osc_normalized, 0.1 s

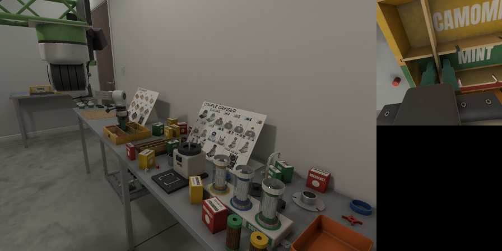R 677 537 42, 0 0 -100, 1 -100 0, 16. Base. Camera 228 -823 483, 58 76 -30, 80 -60 1

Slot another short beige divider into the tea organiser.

[-0.002, -0.002, 0.037, 0.000, 0.000, 0.000, 0.66, 0.000, 0.000, 0.000]
